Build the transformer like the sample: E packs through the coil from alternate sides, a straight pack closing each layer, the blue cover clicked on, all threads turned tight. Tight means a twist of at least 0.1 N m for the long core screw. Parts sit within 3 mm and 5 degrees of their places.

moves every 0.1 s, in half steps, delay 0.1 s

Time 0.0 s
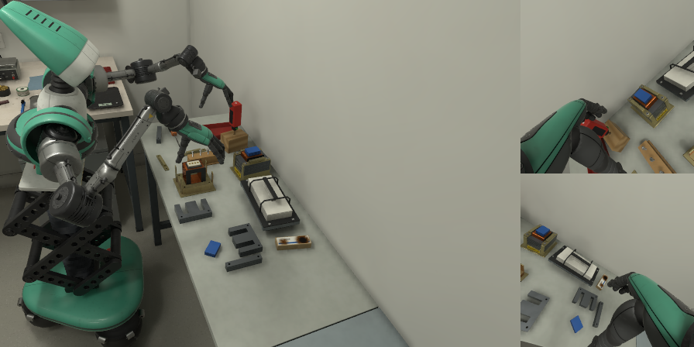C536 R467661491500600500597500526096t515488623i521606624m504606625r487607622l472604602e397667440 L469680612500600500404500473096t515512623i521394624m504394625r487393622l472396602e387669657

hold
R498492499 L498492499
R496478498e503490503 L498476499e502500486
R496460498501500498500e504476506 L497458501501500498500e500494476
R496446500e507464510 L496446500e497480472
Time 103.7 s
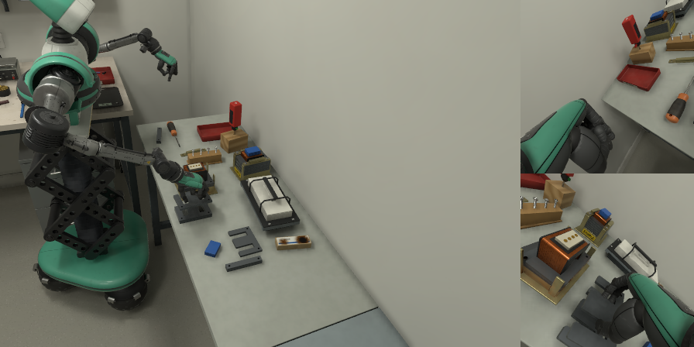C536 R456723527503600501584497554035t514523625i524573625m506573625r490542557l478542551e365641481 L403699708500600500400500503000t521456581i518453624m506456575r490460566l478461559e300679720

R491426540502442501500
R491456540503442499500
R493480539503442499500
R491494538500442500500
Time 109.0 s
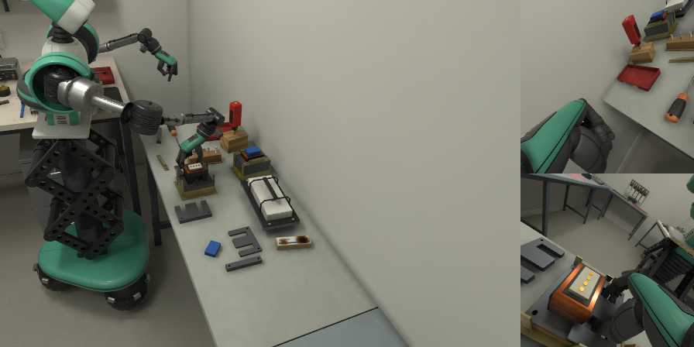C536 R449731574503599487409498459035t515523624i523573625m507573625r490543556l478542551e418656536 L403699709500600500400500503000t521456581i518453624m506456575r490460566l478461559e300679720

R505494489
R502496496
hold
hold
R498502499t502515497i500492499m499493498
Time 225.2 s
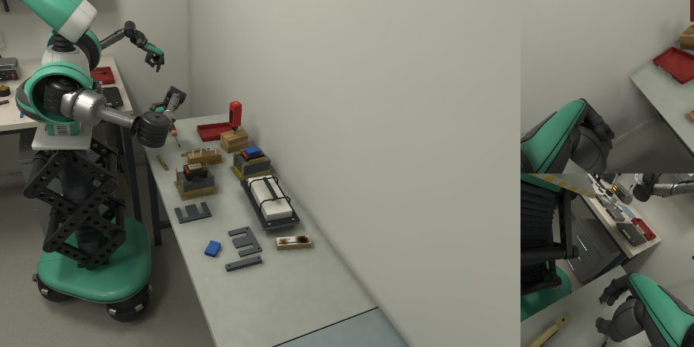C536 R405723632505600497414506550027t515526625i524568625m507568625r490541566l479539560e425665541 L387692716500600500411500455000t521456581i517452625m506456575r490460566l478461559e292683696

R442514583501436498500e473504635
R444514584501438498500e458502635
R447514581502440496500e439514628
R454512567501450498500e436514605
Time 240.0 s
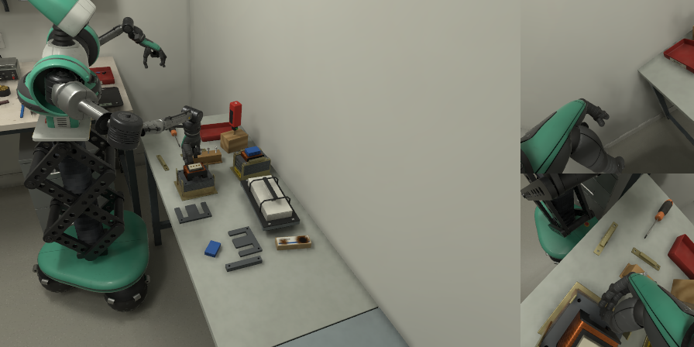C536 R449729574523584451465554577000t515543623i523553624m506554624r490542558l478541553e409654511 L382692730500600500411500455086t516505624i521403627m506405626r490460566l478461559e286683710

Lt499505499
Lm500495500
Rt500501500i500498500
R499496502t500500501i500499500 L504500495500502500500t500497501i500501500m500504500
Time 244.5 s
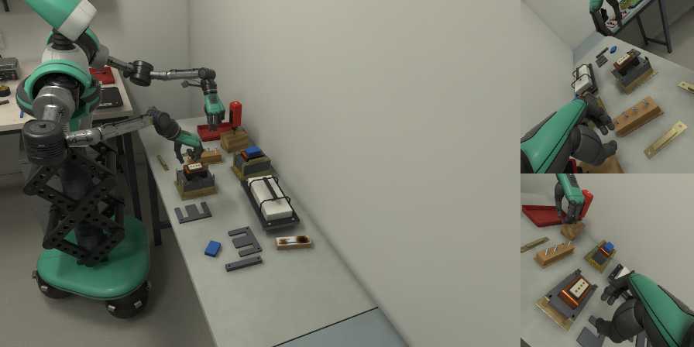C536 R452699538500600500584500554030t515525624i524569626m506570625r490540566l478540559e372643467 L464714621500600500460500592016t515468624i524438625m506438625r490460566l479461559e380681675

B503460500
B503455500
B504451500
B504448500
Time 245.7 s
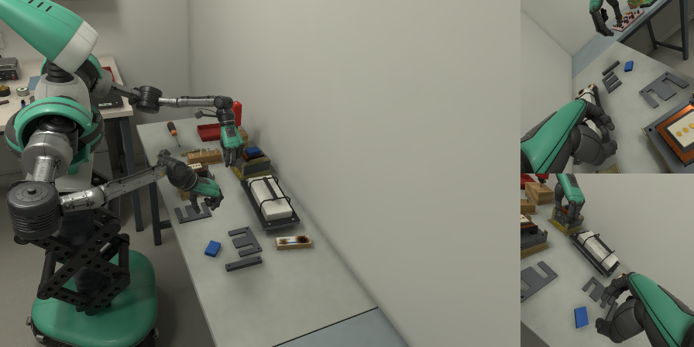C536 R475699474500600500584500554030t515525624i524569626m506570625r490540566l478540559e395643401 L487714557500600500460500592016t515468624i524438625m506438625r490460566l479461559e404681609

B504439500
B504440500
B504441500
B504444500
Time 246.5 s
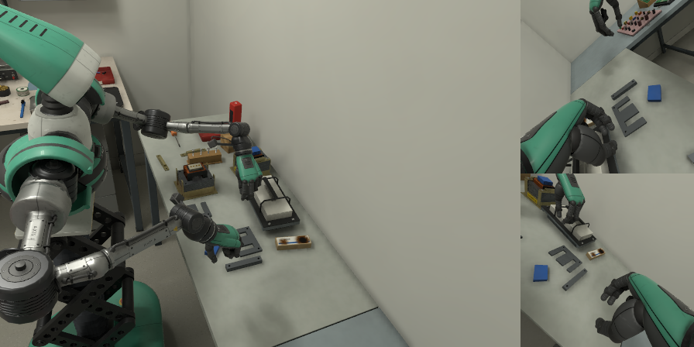C536 R492699426500600500584500554030t515525624i524569626m506570625r490540566l478540559e411643356 L504714509500600501460500592016t515468624i524438625m506438625r490460566l479461559e420681564

B503461500
B503465499
B502469500
B502474500
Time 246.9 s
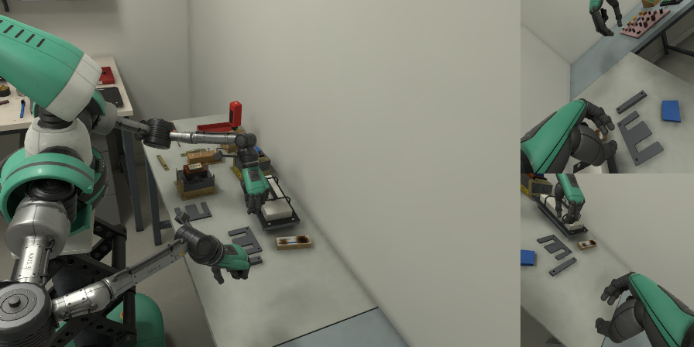C536 R497699414500600500584500554030t515525624i524569626m506570625r490540566l478540559e416643341 L508714497500600501460500592016t515468624i524438625m506438625r490460566l479461559e425681549

B501479500
B501485500
B501490500
B501495500
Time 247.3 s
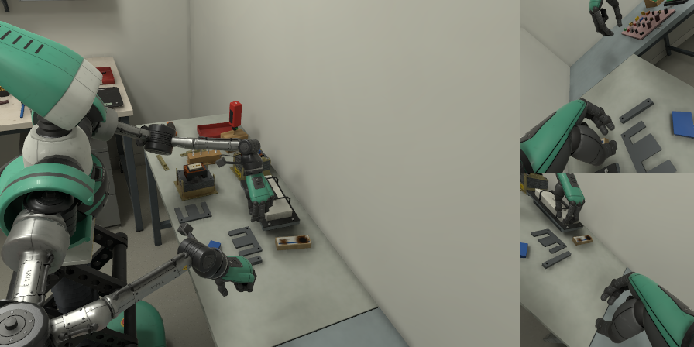C536 R499699407500600500584500554030t515525624i524569626m506570625r490540566l478540559e419643335 L511714490500600501460500592016t515468624i524438625m506438625r490460566l479461559e427681543

hold
hold
hold
hold
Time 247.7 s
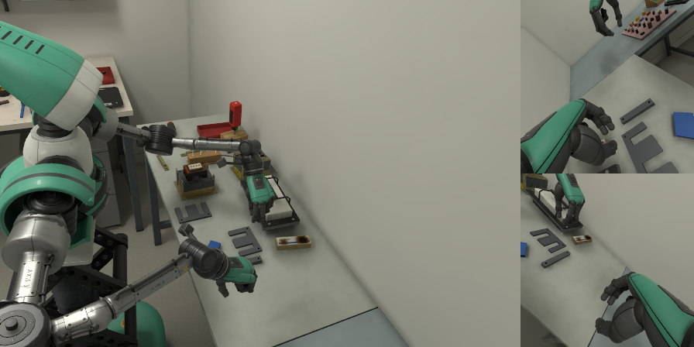C536 R499699407500600500584500554030t515525624i524569626m506570625r490540566l478540559e419643334 L511714490500600500460500592016t515468624i524438625m506438625r490460566l479461559e427681542

hold
hold
hold
L501548503
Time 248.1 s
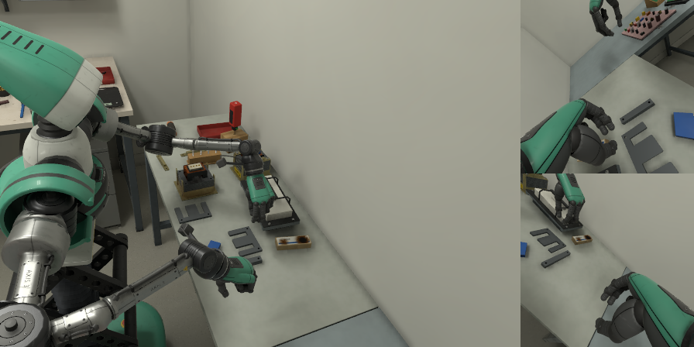C536 R499699407500600500584500554030t515525624i524569626m506570625r490540566l478540559e419643334 L511714490500600500460500592016t515468624i524438625m506438625r490460566l479461559e427681542

L500588504
L498570504
L500524500
hold
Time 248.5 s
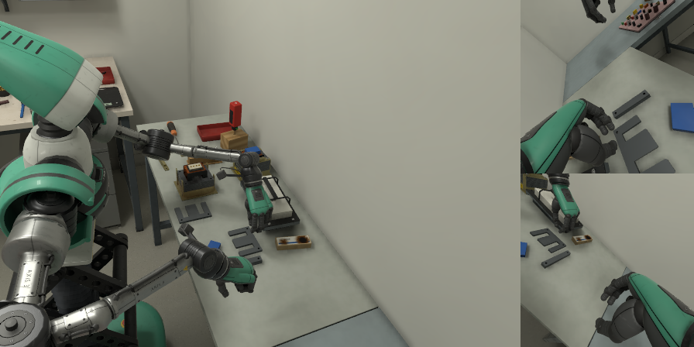C536 R499699407500600500584500554030t515525624i524569626m506570625r490540566l478540559e419643334 L511726491500600500460500592016t515468624i524438625m506438625r490460566l479461559e426685541

hold
hold
hold
L492514503
L484532506499498502500
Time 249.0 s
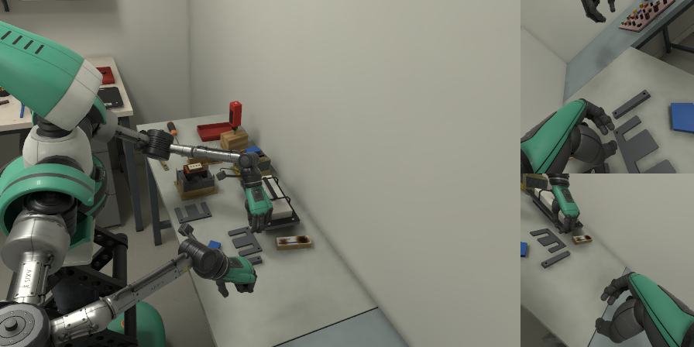C536 R499699407500600500584500554030t515525624i524569626m506570625r490540566l478540559e419643334 L510727491500600500460500592016t515468624i524438625m506438625r490460566l479461559e425686541

L475552511
L474562512
L481552509
L492536503
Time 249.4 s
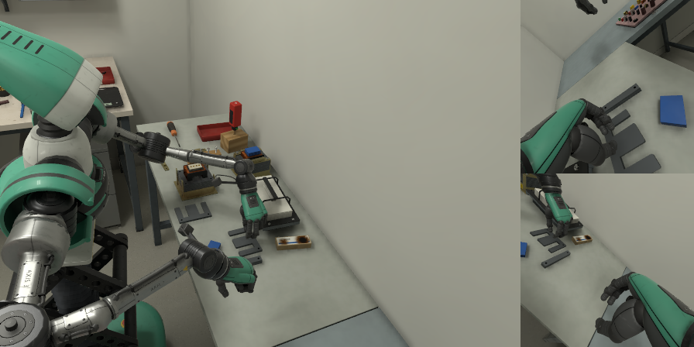C536 R499699407500600500584500554030t515525624i524569626m506570625r490540566l478540559e419643334 L506738492499600500459500591016t515468624i524438625m506438625r490460566l479461559e420691542

L497524501
L500518500
L500510500
hold
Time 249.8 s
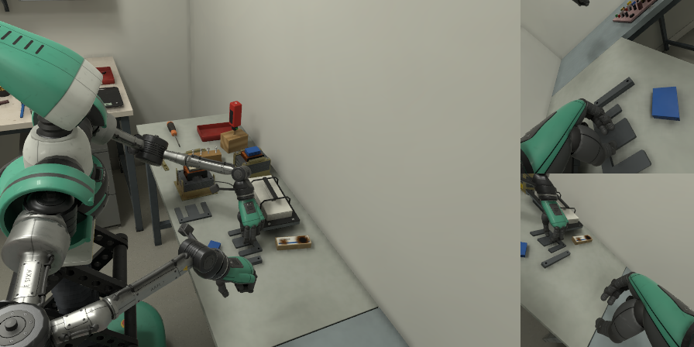C536 R499699407500600500584500554030t515525624i524569626m506570625r490540566l478540559e419643334 L505742493500600500459500591016t515469624i524438625m506438625r490460566l479461559e419692542

hold
L499506502500500500500
Lt500500501
Lt500504501i500496500m500497500
L498500499t500511501i500490500m500491500
L498494499t500517500i500488500m500488500
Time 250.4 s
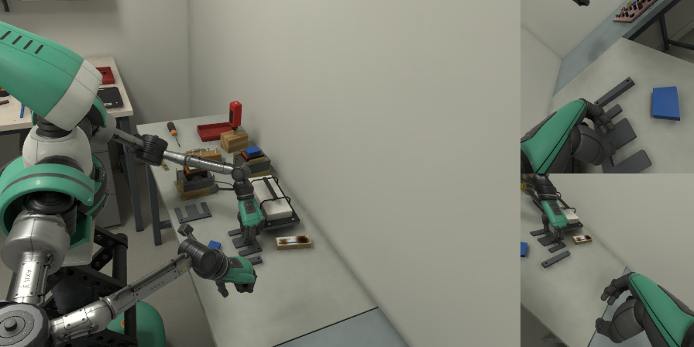C536 R499699407500600500584500554030t515525624i524569626m506570625r490540566l478540559e419643334 L505742493500600500459500591018t515469624i524435625m506436625r490460566l479461559e419692542

L499494502t500515500i500492500
Lt500505499
Lt500499500
Lt500497500
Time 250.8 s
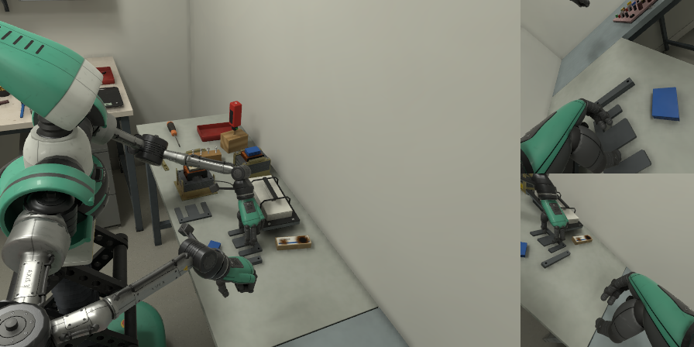C536 R499699407500600500584500554030t515525624i524569626m506570625r490540566l478540559e419643334 L505741493500600500459500591043t515484624i524425625m506425625r490460566l479461559e419692542

hold
hold
L500506500
L500512500
L498516499
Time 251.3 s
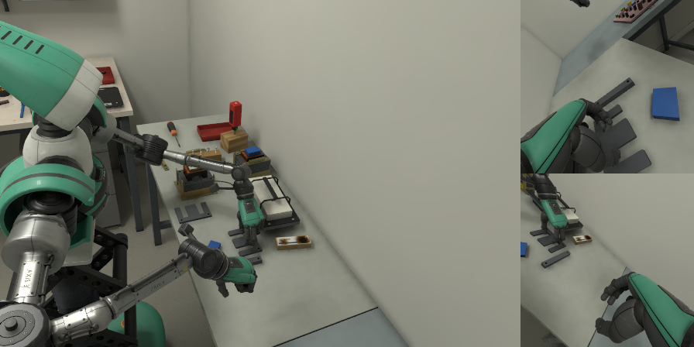C536 R499699407500600500584500554030t515525624i524569626m506570625r490540566l478540559e419643334 L505742493500600500459500591041t515481625i524425625m506425625r490460566l479461559e419692542

L498514499
L500508500
L500504500
hold
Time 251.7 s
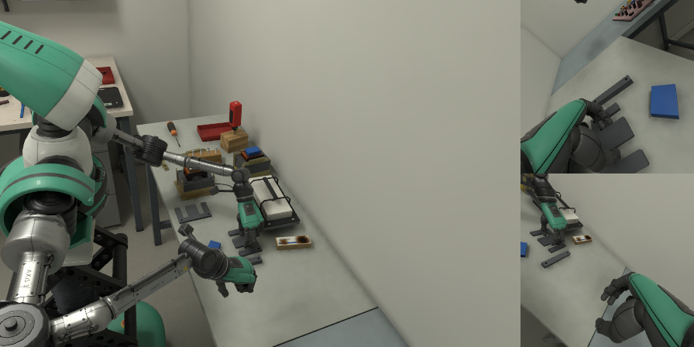C536 R499699407500600500584500554030t515525624i524569626m506570625r490540566l478540559e419643334 L505744493500600500459500591041t515482624i524425625m506425625r490460566l479461559e419692541

hold
L500502500
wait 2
Lt500495500i500505500m500505500
hold
Li500501500m500501500
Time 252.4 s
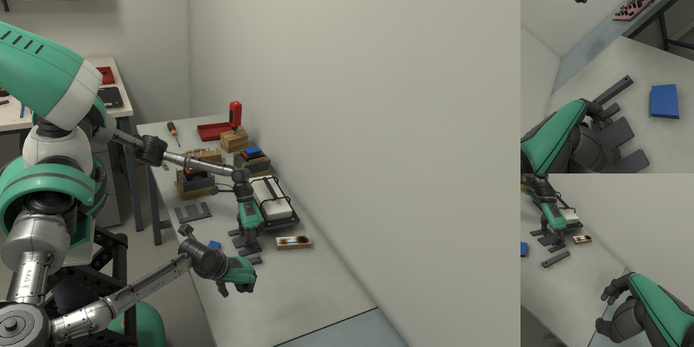C536 R499699407500600500584500554030t515525624i524569626m506570625r490540566l478540559e419643334 L505744493500600500459500591038t515480625i524427626m506427625r490460566l479461559e419692541

Lt500493499i500503499m500503499
Lt501478495i499510498m500509497r500500497l500500498
Lt503465488i498517495m499516494
Lt504462486i498519495m499518493r500500497l501500497
Li498520494m499519493r500500497
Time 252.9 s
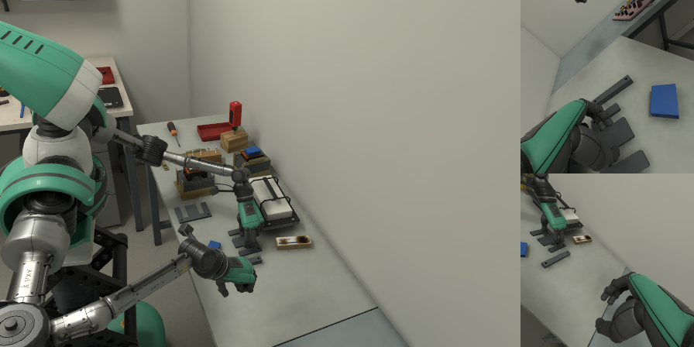C536 R499699407500600500584500554030t515525624i524569626m506570625r490540566l478540559e419643334 L505744493500600500459500591034t515477624i524429625m506429625r490460563l479461557e419692541

Lr500500497l501499498
Lr500500497l501499498
Lr500500497l500500498
Ll500500498
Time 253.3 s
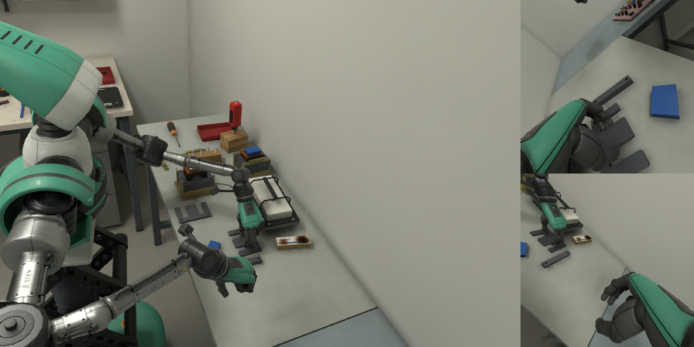C536 R499699407500600500584500554030t515525624i524569626m506570625r490540566l478540559e419643334 L505744493500600500459500591033t515477624i524429625m506429625r490460560l479460554e419692541

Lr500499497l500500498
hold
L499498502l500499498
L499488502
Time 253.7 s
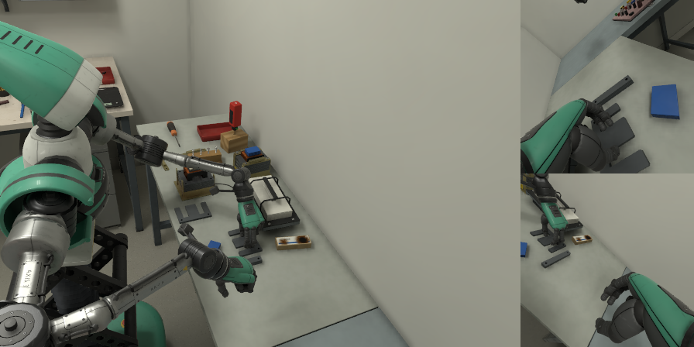C536 R499699407500600500584500554030t515525624i524569626m506570625r490540566l478540559e419643334 L505743493500600500459500591025t516472623i524433624m506431624r490459557l479460552e419692541

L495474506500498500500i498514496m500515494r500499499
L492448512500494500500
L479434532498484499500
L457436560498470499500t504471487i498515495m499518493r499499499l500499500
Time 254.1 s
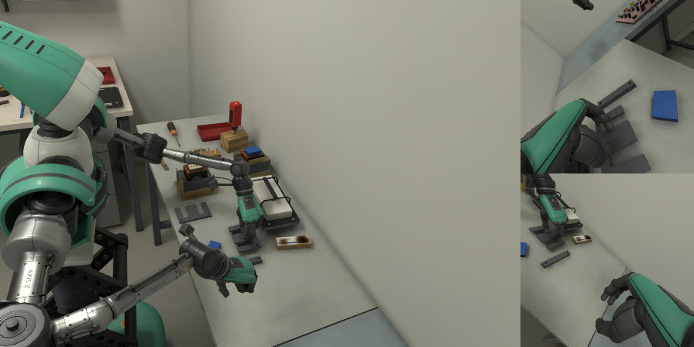C536 R499699407500600500584500554030t515525624i524569626m506570625r490540566l478540559e419643334 L503734496500600500454500589000t517450616i522443622m506443620r490458556l478459551e416691547

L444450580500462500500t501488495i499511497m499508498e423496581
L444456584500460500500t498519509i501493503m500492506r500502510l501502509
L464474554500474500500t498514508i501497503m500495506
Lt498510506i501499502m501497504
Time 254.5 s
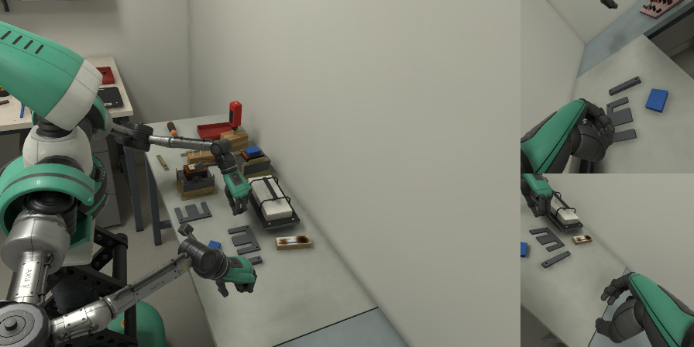C536 R499699407500600500584500554030t515525624i524569626m506570625r490540566l478540559e419643334 L493725511501600499433501574005t516460623i523439625m506441624r490460564l479461558e401690561

L501500498t499499502i500503501m500503501
L501500498500500500500t500496501i500505500m500505500
Lt500499500i500502500m500499500
L515500483500508500500t500510500i500494500m500492500
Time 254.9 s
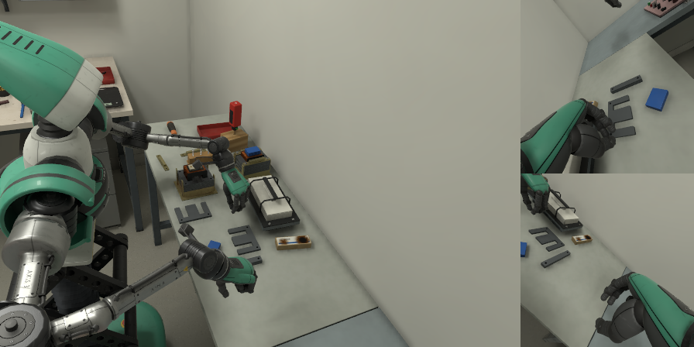C536 R499699407500600500584500554030t515525624i524569626m506570625r490540566l478540559e419643334 L493725511501600499433501574002t515460625i524443626m506443625r490460566l479461560e401690561

L538502456502520501500t500516500i500487500m500486500
L553504438502526501500t500519500i500484500m500484500
L557504434501528503500
L556504435500528500500
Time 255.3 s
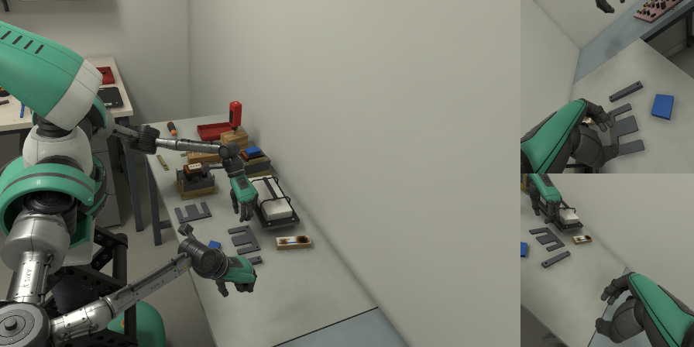C536 R499699407500600500584500554030t515525624i524569626m506570625r490540566l478540559e419643334 L503726500500600500446500584036t515479625i524427626m506427625r490460566l479461560e415689551

L553502436500528500500
L535502457500520500500i500499500
L515500481
hold
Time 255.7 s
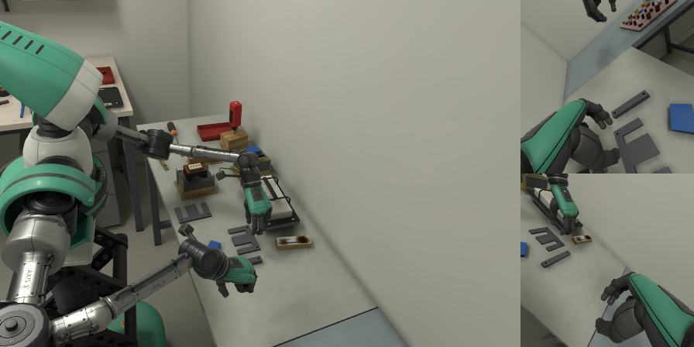C536 R499699407500600500584500554030t515525624i524569626m506570625r490540566l478540559e419643334 L511727490499600500459500591041t515481624i524425626m506425625r490460566l479461560e425685541

hold
hold
hold
L493514506500502500500
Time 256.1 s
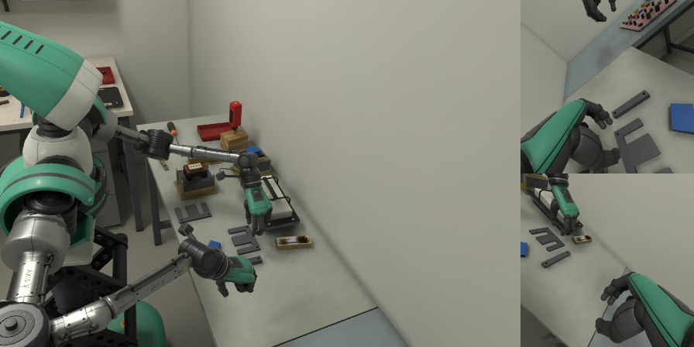C536 R499699407500600500584500554030t515525624i524569626m506570625r490540566l478540559e419643334 L510727490500600500459500591041t515481624i524425626m506425625r490460566l479461560e425685541

L486530511500504500500
L476548518500504500500
L472556522500506500500
L477554516
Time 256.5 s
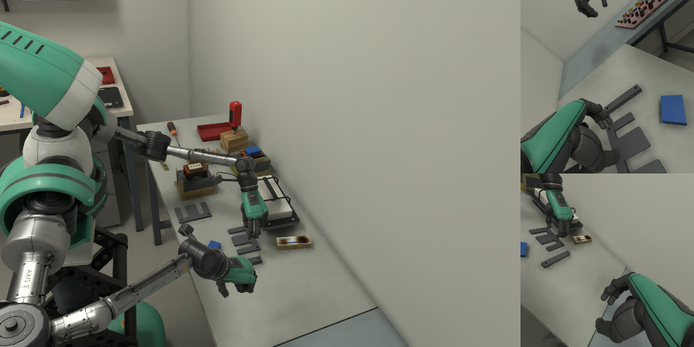C536 R499699407500600500584500554030t515525624i524569626m506570625r490540566l478540559e419643334 L506736494500600500462500592041t515481624i524425626m506425625r490460566l479461560e421689543

L488544508500502500500
L495534502
L499526502
L500514500
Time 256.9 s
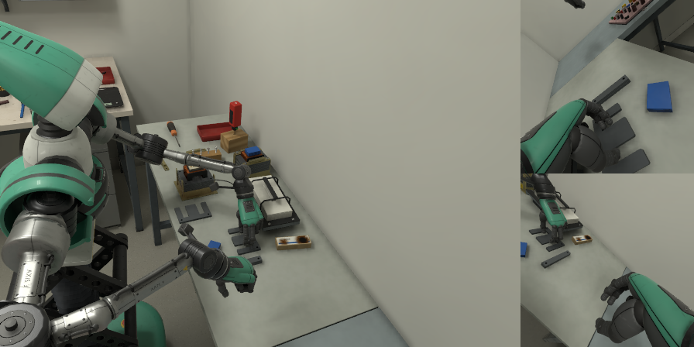C536 R499699407500600500584500554030t515525624i524569626m506570625r490540566l478540559e419643334 L505744495500600500463500593041t515481624i524425626m506425625r490460566l479461560e419692542

L500506500
hold
hold
L499502502
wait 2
Lt500494500i500506500m500505500
hold
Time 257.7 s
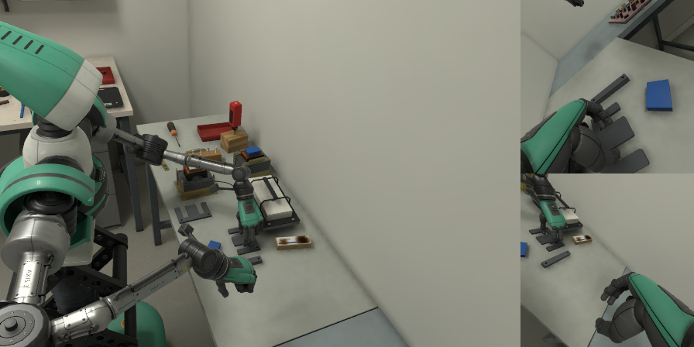C536 R499699407500600500584500554030t515525624i524569626m506570625r490540566l478540559e419643334 L505744495500600500463500593040t515481625i524426626m506425625r490460566l479461560e419692542

Li500501500m500499500
L499502502t501492499i499504499m500503499l500500499
Lt502478494i499511497m500510496r500500497l500500498
Lt504466488i498519495m499518494l500500497
Lt504463485i498521494m499519493r500500497
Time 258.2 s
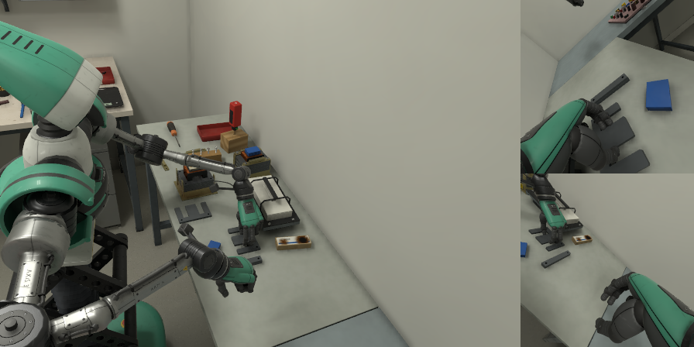C536 R499699407500600500584500554030t515525624i524569626m506570625r490540566l478540559e419643334 L505744495500600500463500593034t515477624i524428625m506428625r490460564l479461558e419692542

Lr500500497l501500497
Lt504464486r500500497
Lr500500497l501499498
Lt503470488i498518495m499515495r500500497l500500498
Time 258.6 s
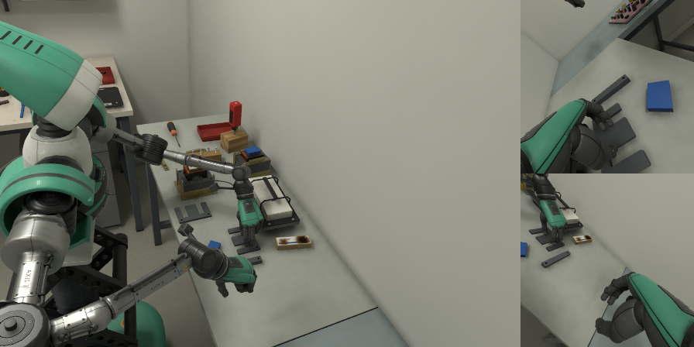C536 R499699407500600500584500554030t515525624i524569626m506570625r490540566l478540559e419643334 L505743495500600500463500593025t515472623i523433624m506431624r490460560l479460555e419691542

hold
Lt504469487m500515494r500499497l500500498
hold
hold
Li498515495r499499499l500499499
